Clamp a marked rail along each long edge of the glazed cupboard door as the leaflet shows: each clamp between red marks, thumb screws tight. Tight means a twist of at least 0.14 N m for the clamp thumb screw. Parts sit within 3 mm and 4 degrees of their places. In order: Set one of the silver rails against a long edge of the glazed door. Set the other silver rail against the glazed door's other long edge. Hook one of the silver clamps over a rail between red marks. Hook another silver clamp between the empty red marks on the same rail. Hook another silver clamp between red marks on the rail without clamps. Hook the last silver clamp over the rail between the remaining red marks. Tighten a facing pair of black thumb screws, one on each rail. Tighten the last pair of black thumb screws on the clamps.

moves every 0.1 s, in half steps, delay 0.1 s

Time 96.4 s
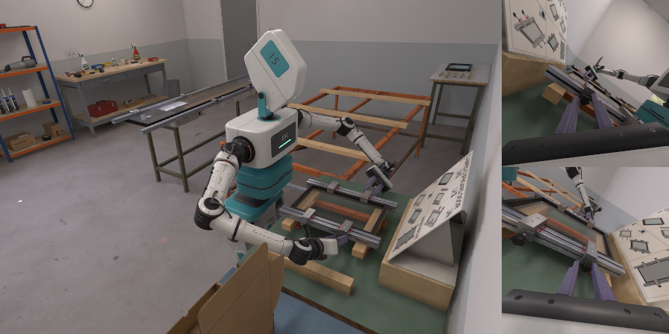C528 R573699475571536561569447451031e456648451 L622699544442500418451420534031e618656643

R499500498478500469500 L502500499522500531500
hold
R503500500 L500502500
hold
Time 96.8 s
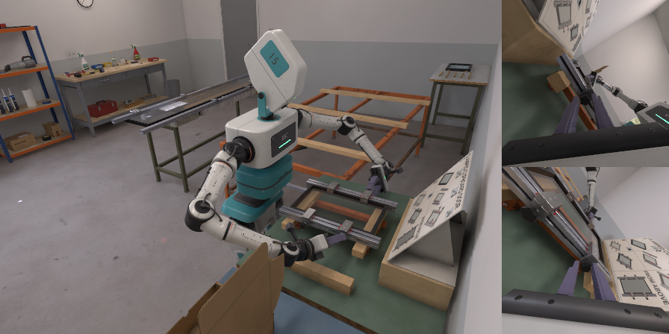C528 R573699474578529556556428460024e453649452 L622699544442500418470407522031e618654642

hold
R501502502510500515494 L500500500490500485500
R501502502530500542500 L500500500470500458494
R501502502546500565500 L500502500455500434500
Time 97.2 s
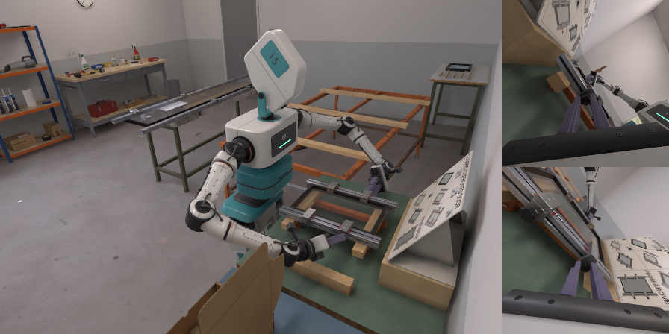C528 R573699474575532558562436456023e456648451 L622699544442500418462412527023e618655643

R501504502557500580500e576480483 L500504500446500421500e496510505
R501504502561500589500 L500502500440500412500
R501504502564500594500 L500502500438500409500
R501504502563502595500 L500502500436500410500
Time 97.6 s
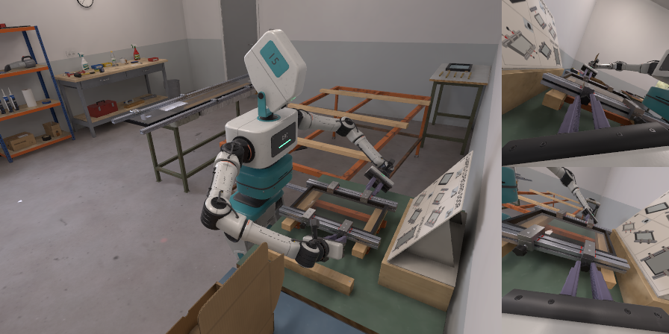C528 R573699474554541573582494443023e470645448 L621699544442500418426457552023e617657644

R503504500558502589500 L500502500441500417500e495512503
R503504500552502581500 L502502499446500423500
R503502500540502563510 L502502499459500439510
R501502502520500532508 L502502499480498468508
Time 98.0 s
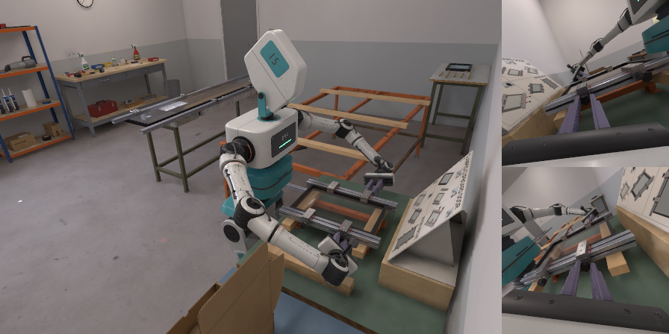C528 R573699474527529592557572461023e499652453 L621699544442500419425539553023e615661645

hold
L500502500500500500500
hold
L500498500
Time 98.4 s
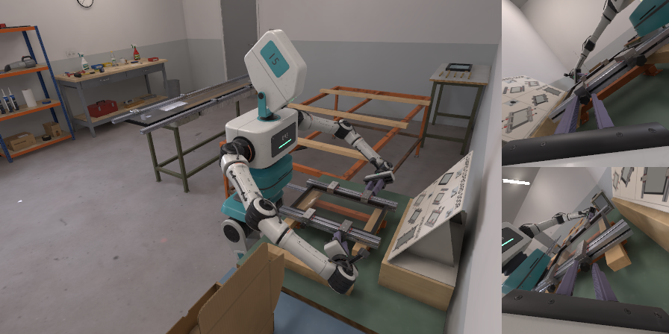C528 R573699475525526593551578465031e501653453 L621700544442500418428548551031e615662646

hold
hold
hold
R502502499478500469500e453470482 L500498500523500533500
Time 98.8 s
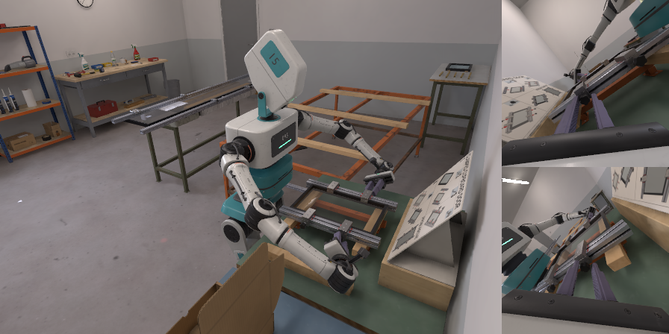C528 R573699474525526593551578464031e500653453 L621699544442500418428548551031e615661646

R502500499455500436500 L499498498546500565500
R497498500446500423500 L497498500556500578500e508482494
R500498500445500419500 L499498498555500581500
R502498499445500419500 L502500499555500581500
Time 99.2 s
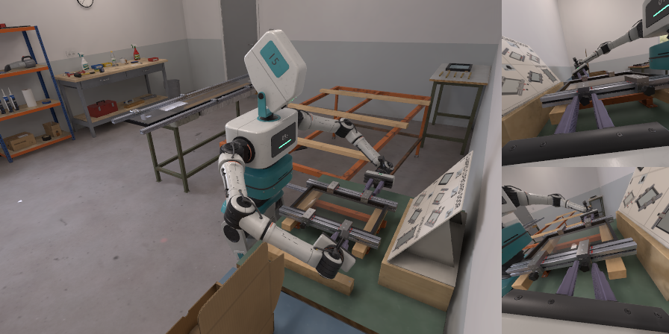C528 R573699475544541580579524444031e479645448 L621699544442500418419483557031e617658645

R500500500444502422500 L500502500554500577500
R500498500446500421500e411502509 L500498500536500551500
R500498500448500424481 L500500500514500520482
R500500500465500451500
